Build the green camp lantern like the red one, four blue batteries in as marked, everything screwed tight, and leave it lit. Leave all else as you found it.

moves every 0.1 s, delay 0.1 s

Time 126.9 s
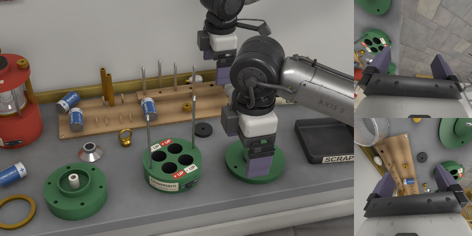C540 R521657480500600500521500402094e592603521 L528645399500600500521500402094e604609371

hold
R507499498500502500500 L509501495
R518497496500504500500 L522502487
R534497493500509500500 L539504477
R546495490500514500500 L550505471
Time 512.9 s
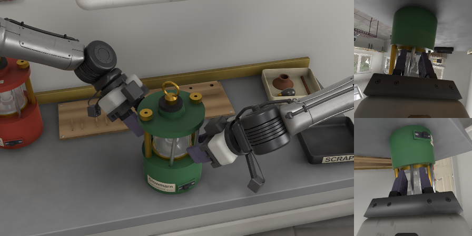C540 R508670426437566540446500416030e608600420 L482669443562567459556500583030e394591431

hold
hold
R500500500500500499488 L500500501500500500488
R500500500500500499478 L500500501500501500478
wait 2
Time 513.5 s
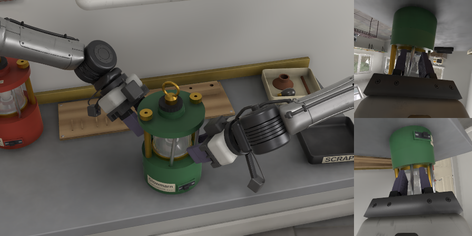C540 R508670426438567540446501416020e607600420 L482669443561567458556500583030e395591431

hold
hold
R500500500500501500497
hold
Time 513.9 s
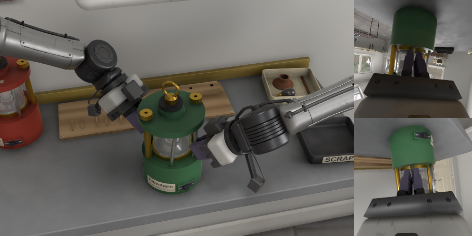C540 R508670426438567540446501416007e607600420 L482669443561567458556500583007e395591431

hold
hold
R500500500500499500505 L499500501
L498500501
hold
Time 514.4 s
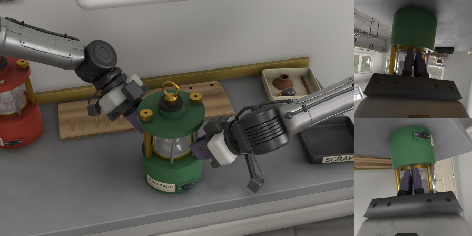C540 R508670426438567540446501416007e607600420 L482669443561567458556500583007e395591431

R500500500499500500497
L499500501
hold
L500500500
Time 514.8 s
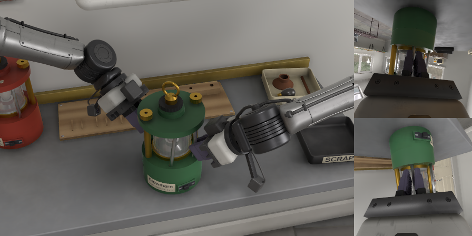C540 R508670426438567540446500416007e608600420 L482669444562567458556500583007e395591431

R500500500500500500517 L500500500500500500517
hold
hold
hold
hold
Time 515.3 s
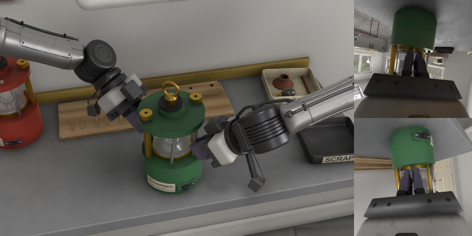C540 R508670426438567540446500416018e608600420 L482670444562567458556500583018e395591431

hold
hold
hold
hold
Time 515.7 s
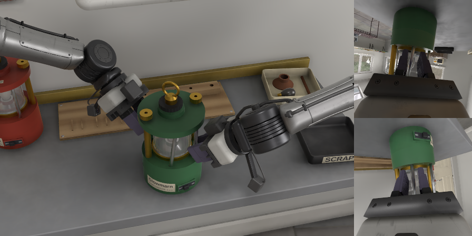C540 R508670426438567540446500416024e608600420 L482669444562567458556500583024e395591431

hold
hold
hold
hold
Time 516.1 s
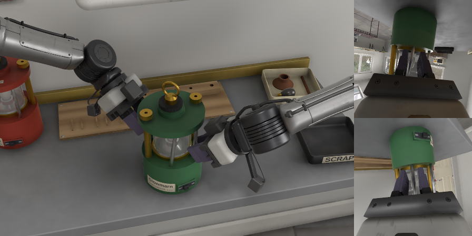C540 R508670426438567540446500416024e608600420 L482669444562567458556500583024e395591431

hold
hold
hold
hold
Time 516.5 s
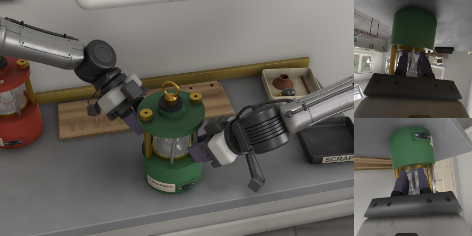C540 R508670426438567540446500416024e608600420 L482669444562567458556500583024e395591431

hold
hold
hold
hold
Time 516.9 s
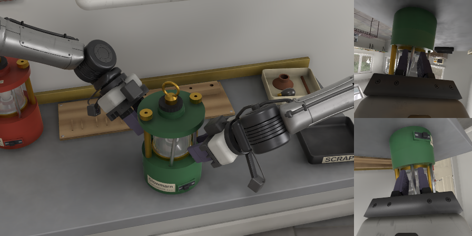C540 R508670426438567540446500416024e608600420 L482669444562567458556500583024e395591431

R512500493498499499506 L488500508501500500500
R524499488495498497500 L476500512504501501506
R529496495489495492500e521484524 L469501501512504503500
R527492507483493488500e517481549 L468502483521507505500
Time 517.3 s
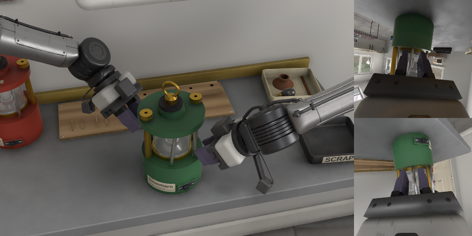C540 R514669423439571535448497415028e613596423 L475670447560569461557497582024e389588430

R522490515481490487500e510480561 L473502475525508506500e470482483
R514490517482488487500 L486501471525509506500e480489483
R509491520483487488500 L498500469523510506500e488501473
R506492522484484489500 L503500468523510507500e495512455
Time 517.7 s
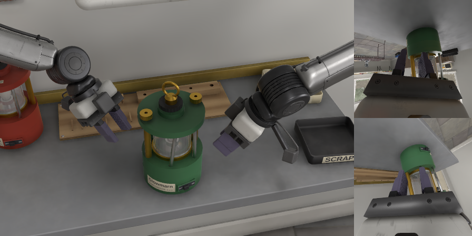C540 R522665429451587506459483410030e615588449 L466670435550584481568475569030e380584421

R502493523484481489500 L505501470525511509500e502519442
R499493524484478491500 L508501471526511511500e509521438
R496495525485476494500 L510501474525511512500e515520440
R494496526487475497500e454470560 L513500476524511513500e519517449
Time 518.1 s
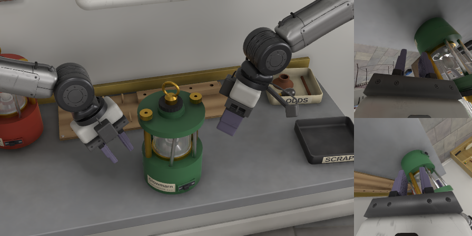C540 R523662439466590474482466408030e603577477 L469670422537593506582464546030e382592396

R491497525488473500500e455475547 L515500477523511514500e522516461
R489498525489472503500e457481535 L520499479522512514500e526516470
R487500524490471507500e466492520 L523499479522512515500e530517474
R483501523492469512500e480510501 L530499482522512517500
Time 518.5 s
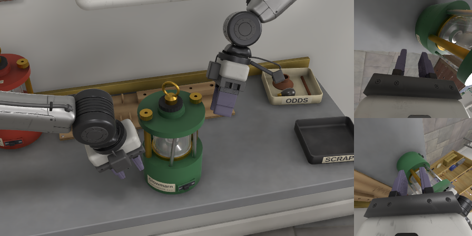C540 R519661449480583448518451415030e586569492 L476670413522592531594471519030e393599382

R480503520492467516500e485522490 L537498486523512519500
R478505518493465520500 L537497499521510518500
R474508518495464525500 L528497518516508515500
R469511515496464529500 L516498530510505510500
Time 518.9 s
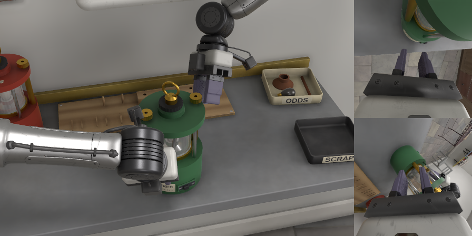C540 R511663458490573432567454441030e576578489 L491669409507582557600493498030e411607379

R467514508497465531500 L507499527
R470514494499469530500 L502500516
R477511480500476525500e478513489
R487506474501484517500 L501500501500500500500
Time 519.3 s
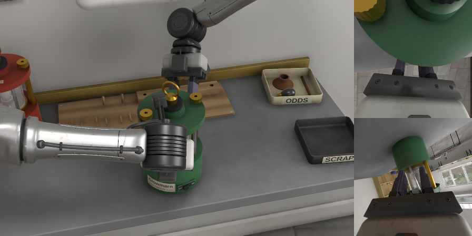C540 R498668459494567426598490483030e563586484 L493669419503579561600500495030e414609382

R495502477
R499501484
R500500493500500500500
hold
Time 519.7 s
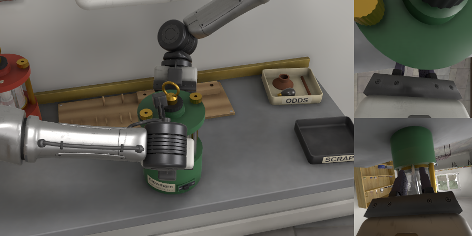C540 R496670450494567426600500493030e562588483 L494669419503579561600500495030e414609383

hold
hold
R501500500500500500488 L499500500500500500488
R501500500500500500478 L499500500500500500478
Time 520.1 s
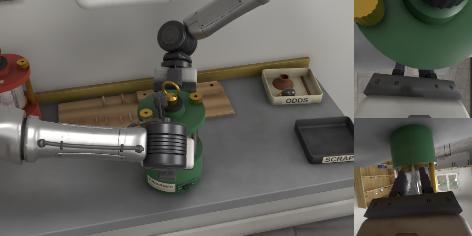C540 R496669450495567426600500493030e562588483 L494669419503579561600500495030e414609382

hold
hold
hold
hold
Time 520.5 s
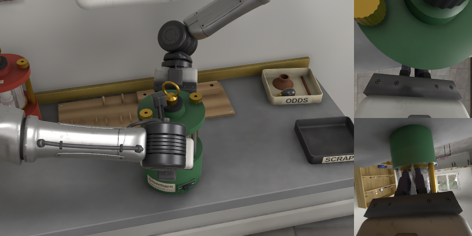C540 R496669450495567426600500493008e562588483 L493669419503579561600500495007e414609382

R500500501500500500497 L500500500500500500497
hold
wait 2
R500500502
hold
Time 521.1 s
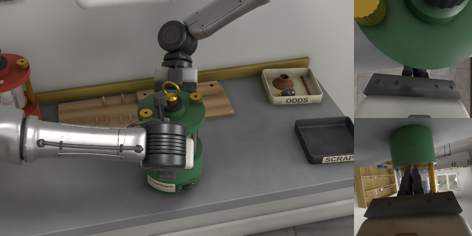C540 R496669450495567426600500493006e562588483 L494669419503579561600500495006e414609382

L500500500500500500505
R500500500500500500500
hold
hold
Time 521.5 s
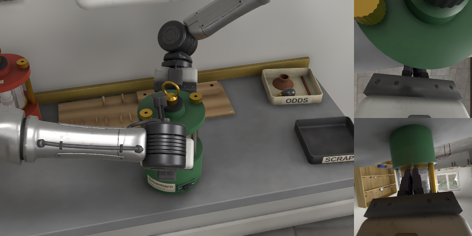C540 R496669450495566425600500493006e562588482 L494669419503579561600500495011e414609382

L500500500500500500497
hold
L500500500500500500511
R500500501
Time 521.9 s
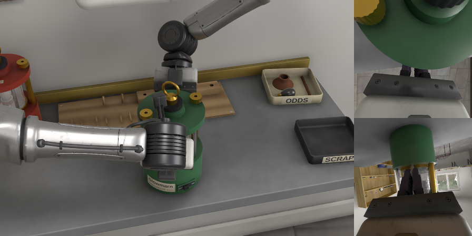C540 R496669450495566425600500493006e562588482 L494669419503579561600500495011e414609382

R500500502500500500516
hold
hold
hold
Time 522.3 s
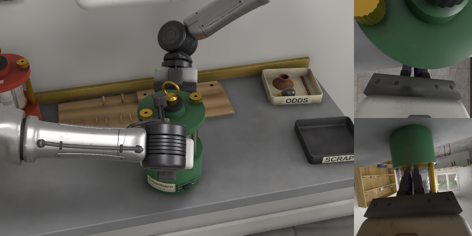C540 R496669451495566425600500493017e562588483 L494669419503579561600500495019e414609382

R500500500 L500500500
hold
hold
hold
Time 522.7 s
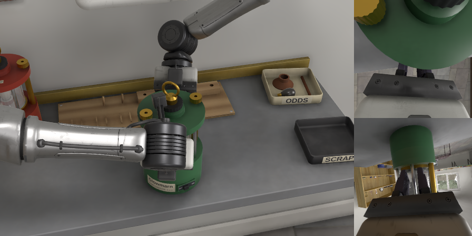C540 R496669451495566425600500493022e562588483 L494669419503579561600500495022e414609382

hold
hold
hold
hold
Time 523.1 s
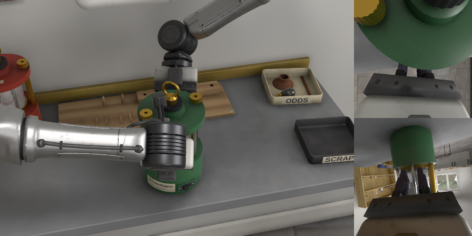C540 R496669451495566425600500493022e562588483 L494669419503579561600500495022e414609382

hold
hold
hold
hold
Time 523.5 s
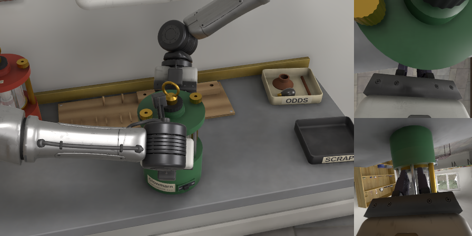C540 R496669451495566425600500493022e562588483 L494669419503579561600500495022e414609382

hold
hold
R501500514501501499500 L499500486499500499500
R506501527502503498522 L495500473497499497508
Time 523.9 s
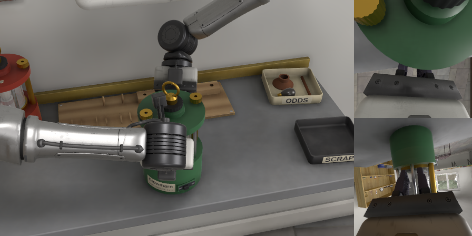C540 R496669451495566425600500493022e562587483 L493669419503579561600500495022e414609381

R525503528507511491500 L478502473489494490500
R545506519511521484500e542483511 L462503484481489482500
R553508507515528481500 L457503502476487478500
R552508495516531481500 L461502517474486478500
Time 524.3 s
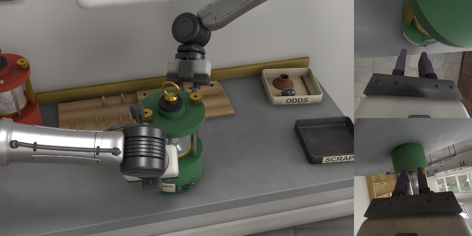C540 R509671461491576436595486471028e577581486 L483670409513588545598482507030e397601379

R547508483515533483500e551490490 L469502526472485479500
R541508478514535485500e551500476 L476501529471485481500e467480542
R532508474513535488500e546508467 L482500531472486484500e475482550
R525507472512534491500 L485500531472487486500
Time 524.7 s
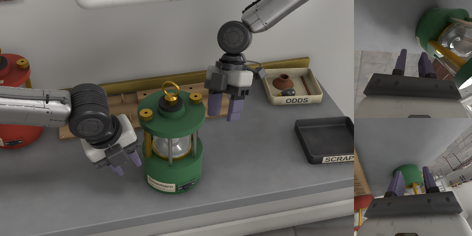C540 R528675454486590460565478427044e598580478 L470670421533593513585464539030e383592395

R516507471511533494500 L489500531473487488500
R510507469510532495500 L493500531473488490500
R505507467510532497500 L499499533472488491500e507499534
R498507465511535499500 L508499539469488491500e521511527
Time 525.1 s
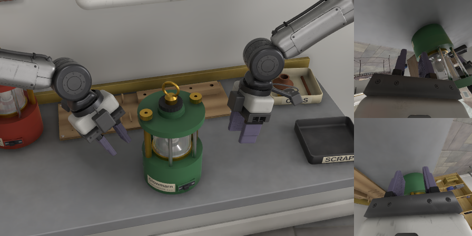C540 R534677441480596482521487403044e610587458 L466670434548586485569473567030e381588413

R491507461511538502500 L520498537468489491500e531517527
R483507460511540504500 L532496520474492493500
R475507462511540507500 L535497503483495496500
R467509462510539510500e479523425 L527500491491497499500
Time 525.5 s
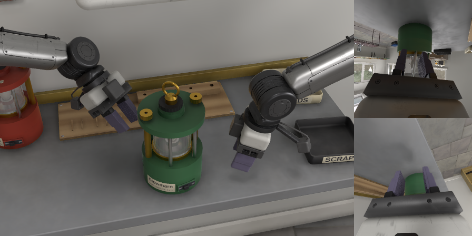C540 R529680425475596511467502406044e610598428 L476669446561569461557496582030e394595422

R461512466509537512500e468521429 L517500490
R456517476508532513500e459519439 L507499494500500500500
R460520486506525512500e458515455 L502500498
R473520499504514507500
